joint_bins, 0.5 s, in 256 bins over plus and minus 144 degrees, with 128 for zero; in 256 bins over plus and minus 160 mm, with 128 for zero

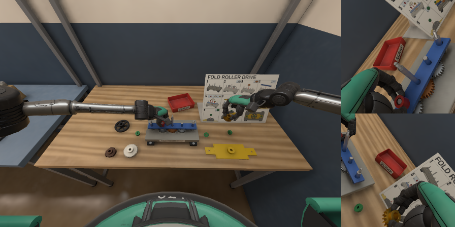R joints 102 81 -116 117 77 -40 13, 445 -280 192, -1 0 -100, 88 47 -1, 15, tips 16 31 124, 24 61 125, 6 62 125, -10 43 56, -22 42 51. L joints 83 40 -110 108 39 -46 64, 464 46 104, 1 1 -100, -88 48 -1, 15, tips 14 -31 124, 24 -62 125, 6 -61 125, -10 -43 56, -22 -42 51. Torso joints 369. Base. Head 0 47. Camera 90 0 604, 66 0 -75, 0 -100 0

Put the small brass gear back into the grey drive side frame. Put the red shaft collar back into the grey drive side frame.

128 128 128 128 128 128 128 2 128 128 128 128 128 128 128 128 128 128 128 128 128 128 128 128 128 128 128 128 128 128 1 128 129 129 128 127 128 128 128 128 128 128 128 128 128 128 128 128 128 128 128 128
